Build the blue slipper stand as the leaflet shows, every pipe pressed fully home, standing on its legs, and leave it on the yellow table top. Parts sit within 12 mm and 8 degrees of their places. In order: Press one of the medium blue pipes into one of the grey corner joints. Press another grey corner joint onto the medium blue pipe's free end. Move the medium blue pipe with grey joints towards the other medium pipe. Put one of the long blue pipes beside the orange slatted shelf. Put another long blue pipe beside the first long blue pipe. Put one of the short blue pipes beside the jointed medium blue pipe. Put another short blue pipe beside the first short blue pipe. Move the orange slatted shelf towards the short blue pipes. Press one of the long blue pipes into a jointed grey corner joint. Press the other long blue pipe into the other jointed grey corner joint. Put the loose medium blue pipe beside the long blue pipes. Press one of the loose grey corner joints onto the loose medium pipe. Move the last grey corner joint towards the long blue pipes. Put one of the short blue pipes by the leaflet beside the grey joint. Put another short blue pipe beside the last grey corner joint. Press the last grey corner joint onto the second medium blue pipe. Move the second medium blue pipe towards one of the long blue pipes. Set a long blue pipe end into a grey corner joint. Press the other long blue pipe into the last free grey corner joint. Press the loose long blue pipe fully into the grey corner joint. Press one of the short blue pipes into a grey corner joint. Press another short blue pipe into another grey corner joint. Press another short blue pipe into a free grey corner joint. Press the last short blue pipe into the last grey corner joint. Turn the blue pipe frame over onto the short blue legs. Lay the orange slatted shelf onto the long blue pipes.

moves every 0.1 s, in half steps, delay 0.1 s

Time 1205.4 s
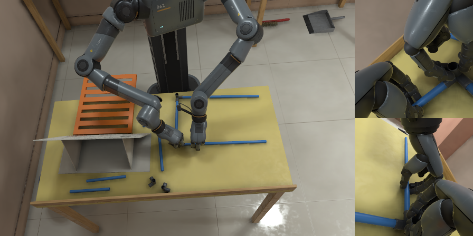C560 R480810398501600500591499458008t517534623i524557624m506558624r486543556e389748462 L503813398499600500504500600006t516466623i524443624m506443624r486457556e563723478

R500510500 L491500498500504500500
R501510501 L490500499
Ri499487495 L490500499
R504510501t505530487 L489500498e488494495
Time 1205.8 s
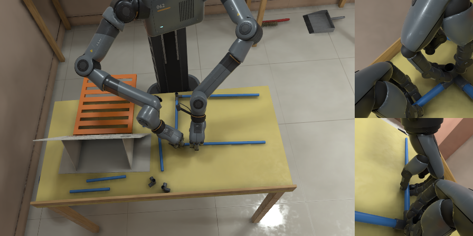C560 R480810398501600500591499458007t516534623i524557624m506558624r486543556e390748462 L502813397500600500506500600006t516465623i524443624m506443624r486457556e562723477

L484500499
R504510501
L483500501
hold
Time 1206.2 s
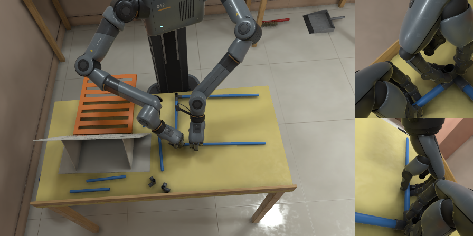C560 R480810398500600499591500458007t516533623i524556624m506557624r486543556e390747462 L502813397500600499505501600006t515466623i524443624m506443624r486457556e561722477

hold
hold
hold
R503510503 L489500501
R503508503 L492500500t507470487i499515494m500514493
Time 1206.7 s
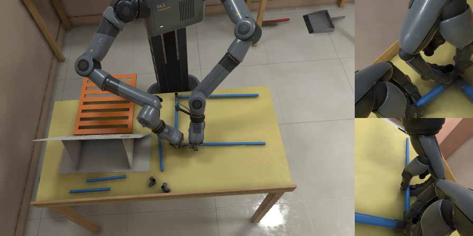C560 R480810398500600499591500458008t516533623i524556624m506557624r486543556e390747462 L501813397500600499505501600006t515466623i524443624m506443624r486457556e561723477

R500508503 L499500501
R499506501 L504498501
R497506503 L508500500
R496506502 L510500498
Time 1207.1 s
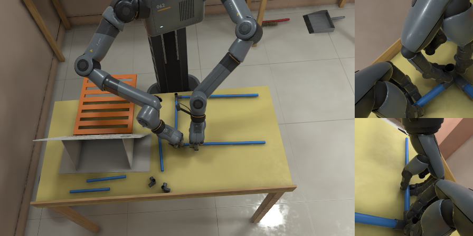C560 R480810398501600500591499458007t517534623i524557624m506558624r486543556e389747463 L502813397499600500506500600006t517466624i524443624m506444624r486457556e563722477

L510500498
R497506500
hold
hold
hold
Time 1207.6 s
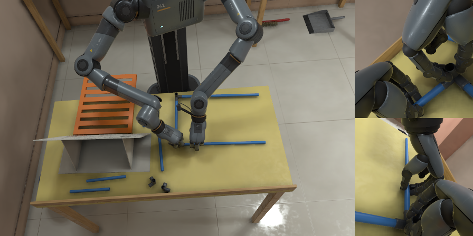C560 R480810398501600500591499458007t517535623i524558624m506559625r486543556e389747463 L502813397499600500506500600006t517466624i524443624m506444624r486457556e563722477

R496506502 L506498500
R496504502500498503500 L503498500
R495502503 L500498500500496500500
R495500503501498501500 L497498503
R495498503501496501500 L495496506500496500500
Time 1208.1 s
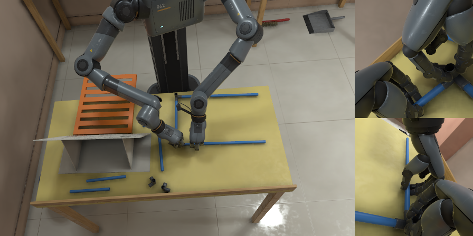C560 R480810398501600499592499460007t517535623i524558624m506559625r486543556e389747463 L502813398499600500505500600006t517466624i524443624m506444624r486457556e563722477

R495498503501496501500 L495498506500496500500
R495500503 L493500505500496500500
R495502503500498500500 L493500505500496500500
R496502502500496500500 L496500504
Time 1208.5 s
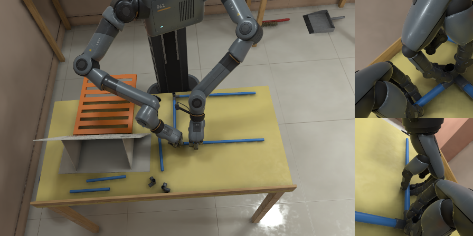C560 R479810399500600500592500462007t517535623i524558624m506559625r486543556e388746463 L501813399499600500502500600006t517466624i524443624m506444624r486457556e562723477

L497500503500498500500
hold
hold
hold
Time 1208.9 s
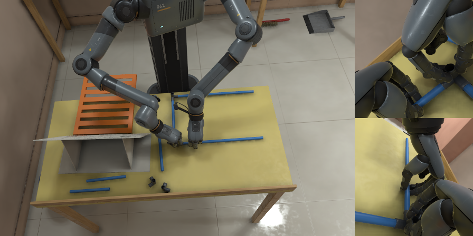C560 R478810399500600500593499463007t517535623i524558624m506559625r486543556e388746463 L500813399499600500501500600006t517466624i524443624m506444624r486457556e562723477

hold
R501500501 L500498503
R503502503 L503498503
hold
hold
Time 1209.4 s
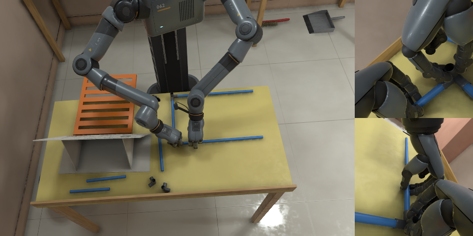C560 R479810399501600500593499463007t517535623i524558624m506559625r486543556e388746463 L501813399499600500501500600006t517466624i524443624m506444624r486457556e563723477

Rm500484492
hold
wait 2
Rt502515495i499493498m500492497 Lt502484495i499508497m500507497
Rt500501500i500499500m500499500 Lt499500500i500501500m500501500
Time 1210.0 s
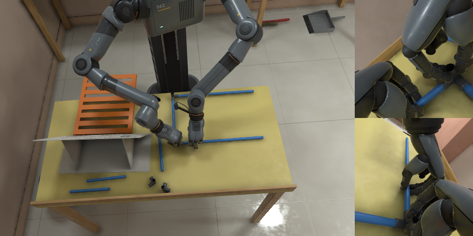C560 R479810399501600500593499463007t517534623i524558624m506559625r486543556e388746463 L501813399499600500501500600006t517466624i524443624m506444624r486457556e563723477

Rt500499500i500501500m500501500 Lt500501500i500499500m500499500
Rt500499500i500501500m500502500 Lt500501500i500498500m500498500
Rt500499500i500502500m500503500 Lt500501500i500498500m500498500
Rt500498500i500503500m500503500 Lt500502500i500497500m500497500
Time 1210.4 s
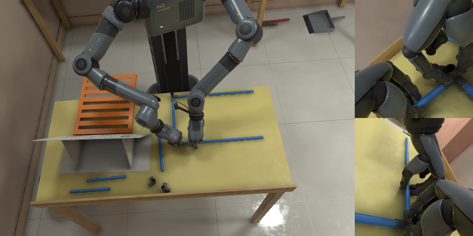C560 R479810399500600500593500463012t516532624i525559625m506561625r486543556e388746463 L501813400499600500501500600011t516469624i525441625m506442624r486457556e563723477

Rt501492500i501510500m500508500r500498504 Lt501507499i501492500m500492500r500501504
Rt501489500i501515500m500510500r500497506 Lt501510499i501488500m500487500r500501505
Rt500492500i502516500r500498507 Lr500501505
Rt500496500i501513499r500499506 Lt500505500r500501505
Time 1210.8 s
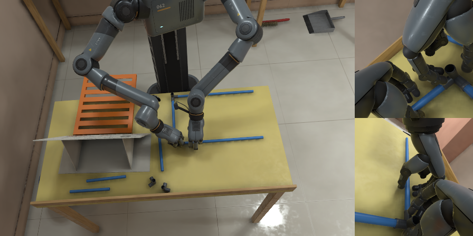C560 R478810399500600500593500463033t517522624i526572624m506571625r487540562e388746463 L501813399499600500501500600031t517477623i526430625m506430624r487459561e563723477

Ri501508499r500500504 Lr500501505
Ri500499500r500500503 Lr500501504
R500494500i499495501 L499496501
R500488500i499494501 L499488501r500500501
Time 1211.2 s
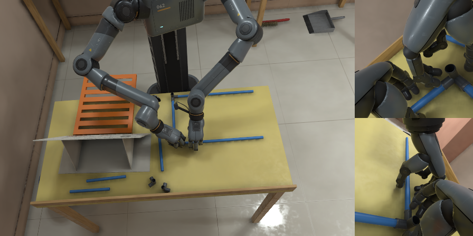C560 R478810399500600500593500463036t517521624i526576624m506572625r487540566e388746463 L501813400499600500501500600035t517479623i526428625m506428624r487460566e563723477

R500476500 L500476500
R499460501 L500460500e505466497
R490448505498500496500i500499500 L496452502500504500500t500499500i500501500
R477440511497500492500 L490454502500512500500t500493499i500504499m500503499r500500499
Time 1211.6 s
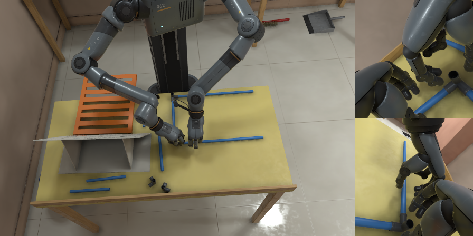C560 R478802399502600499593498463035t517521624i526573625m506572625r487540566e386742463 L500805400499600499502501600034t517479623i526428625m506428624r487460566e564717477

R460438521495500485500 L482464505501522499500t500498500i500502500m500502500r500500501
R441438530490500478500 L473474506501530499500t500496500i500503500m500502500r500501500
R427440537489502474500 L466482508500534500500t501490498i500506499m500505499r500500498
R424440540488502471500 L468486509500536500500t500498500i500501500m500501500r500499500
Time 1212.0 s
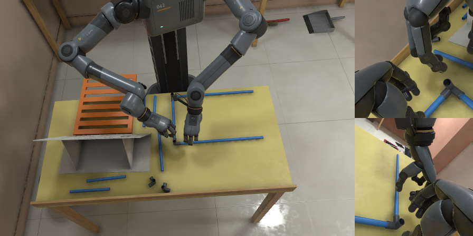C560 R467789405516598493591482463035t517521624i526572625m506572625r487540566e371730475 L495800401500600500523500597025t517473623i525433624m506431624r487460566e565712477

R433448536490502472500 L474490509500532500500t500503501i500498501m500499501r500500501
R446462530492502479500e469416556 L479494505500526500500i500496501e491482495
R453470525493502483500e487456526 L483494504499522501500e490482496
R455474524495504485500e477504568 L482494502499522501500e490482496
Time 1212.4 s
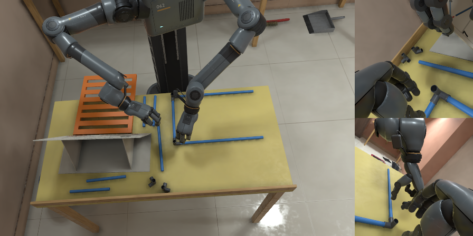C560 R455780412533593486586464464035t517521624i526572625m506572625r487540566e363712488 L490798402500600500543500590028t517475624i526431625m506430625r487460567e563708476

R442474532493510483500e471554605 L479492505500526500500e487480494
R424478537492516485500e478572630 L475492507500528500500
R412482542492522485500e490562644 L469490507500532500500
R408488546491528486500 L466494508500536500500
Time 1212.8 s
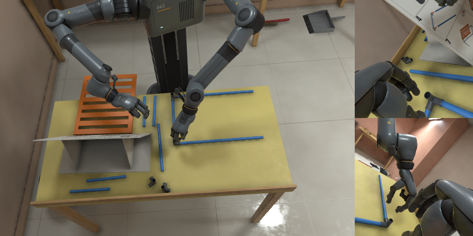C560 R442774419542588477577452458035t517521624i526572625m506572625r487540567e358724513 L485796403500600500561500579029t517476624i526430625m506430625r487460567e558703475

R411494546494528489500 L469498507500536500500e453470490
R419496543495526490500 L471502506500536500500e466492493
R440498535495520493500 L469506507500536500500
R462498522497512495500 L471510509501536499500
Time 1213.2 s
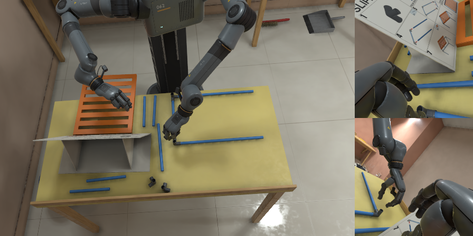C560 R426773428543583464564444448035t517521624i526572625m506572625r487540567e364731540 L477797405499600500580500560029t517476624i526430625m506430625r487460567e551702473

R481500510498506496500 L474510509499538499500
L472512507499538499500
L469512507500538500500
L468510509500538500500
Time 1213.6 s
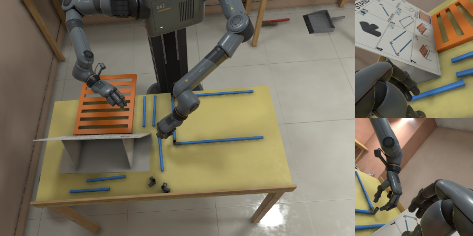C560 R424773429544582462562442446035t517521624i526572625m506572625r487540567e366733543 L471799407500600500594500535029t517476624i526430625m506430625r487460567e551716473

L471508509499534499500
L473508506499530499500
L480508504500524500500
L489504503500516500500
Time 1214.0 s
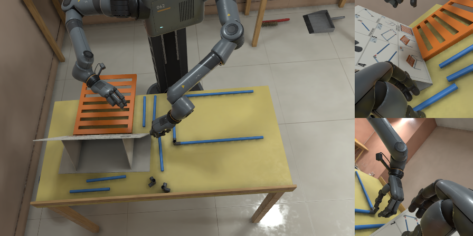C560 R423773429544582462562442446035t517521624i526572625m506572625r487540567e366733543 L465801408500600500599500513029t517476624i526430625m506430625r487460567e544724473

L495502503500508500500
hold
hold
L500500500
L497506500
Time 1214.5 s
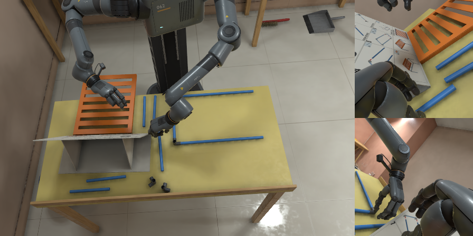C560 R423773429544582463562442446035t517521624i526572625m506572625r487540567e366733543 L465801408500600500600500509029t517476624i526430625m506430625r487460567e542725473

L493514499
L491524498500502500500e475510501
L490532499
L490538499
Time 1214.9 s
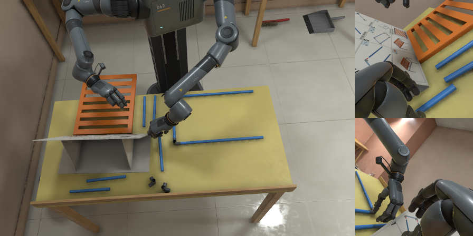C560 R424772429544582462562442446035t517521624i526572625m506572625r487540567e366733543 L463805408500600500600500509029t517476624i526430625m506430625r487460567e538727473

R497500500 L493538499
L496532499
R501500501 L500526500
R503500500 L501518499
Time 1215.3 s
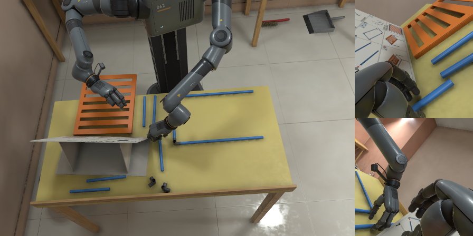C560 R423773429544582462562442446035t517521624i526572625m506572625r487540567e366733544 L462812408499600500600501508029t517476624i526430625m506430625r487460567e533732475

L501512499
L500506500
L500504500501500499500m500500499
hold
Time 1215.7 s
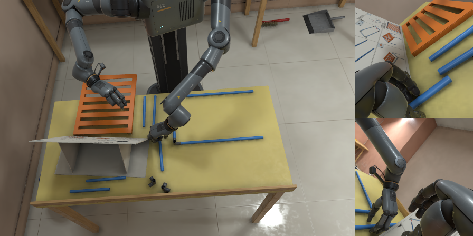C560 R423772429544582462562442446035t517521624i526572625m506572625r487540567e366733543 L462814408500600500600500509029t517476624i526430625m506430625r487460567e532733475

Lt499501500
Lm500499500
Lt500495500i499506500m500503501
hold
Lt500494500i499506500m500504501
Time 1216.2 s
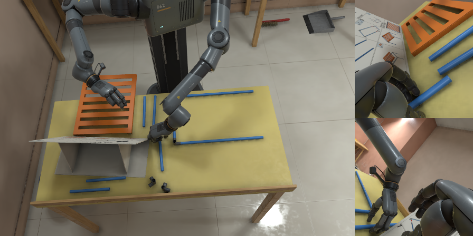C560 R423772429544582462562442446035t517521624i526572625m506572625r487540567e366733543 L462814408500600500600500508026t517475624i525433625m506432625r487460567e532733475

Lt500494500i499507500m500505500
Lt500493500i499506500m500506500
Lt500493499i499507499m500506499
Lt500492499i499507499m500506500
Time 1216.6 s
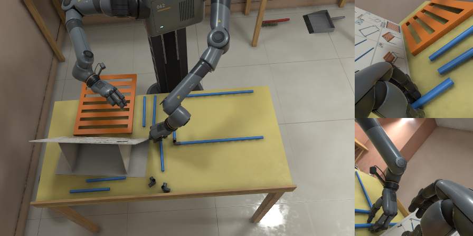C560 R424772429544582462562442446035t517521624i526572625m506572625r487540567e366733543 L462813408500600500600500509015t517471625i525441625m506439625r487460567e532733475

R499500499 L496506502t500492499i499506500m500505500
Lt500497499i500501500m500505500
Lt500495498i500502499m500501499
Lt501487497i500505498m500503498r500500498
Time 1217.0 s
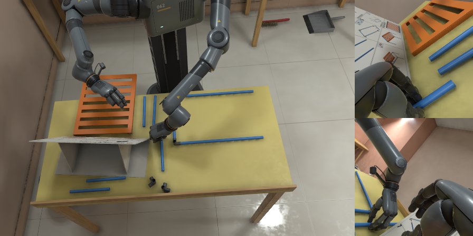C560 R423772429544582462562442446035t517521624i526572625m506572625r487540567e366733543 L462813408500600500600500509010t517470625i524444625m506444625r487460567e531733475

Lt502480494i499509497m500506497r500500497
Lt503475492i499511496m500508496
Lt503477492r500500497
Lm500509496r500500497
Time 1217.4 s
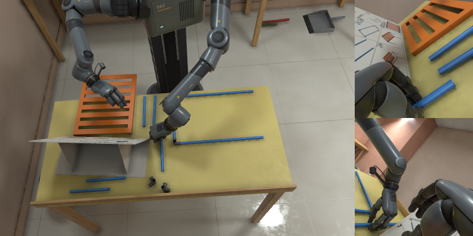C560 R423772429544582462562442446035t517521624i526572625m506572625r487540567e366733543 L462814408500600500600500509007t516468624i524445625m506444624r487460564e531733475

Li499511495r500500497
L500504500r500500497
hold
Lr500499497
hold
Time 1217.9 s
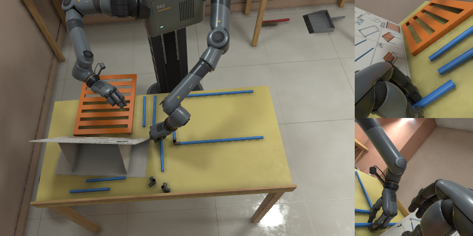C560 R423772429544582462562442446035t517521624i526572625m506572625r487540567e366733544 L462814408500600500600500508007t516468624i524445625m506444624r487460560e532733475

Re509518505
Re516534509 Lr500499499
R500498494500502500500e513530506 L501500501
R498492487499506499500 L501494501
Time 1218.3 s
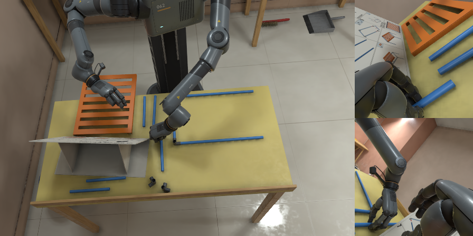C560 R423772429544582462562442446035t517521624i526572625m506572625r487540567e368738545 L462814408500600500600500508007t516468624i524445625m506444624r487459558e532733475

R494482473497512497500 L506480500r500499499
R491468459493518496500 L510462501499500501500
R487458448491526495500 L517454502497496503500e552466490
R482454439493532493500e470444468 L523454502496492507500e562464494
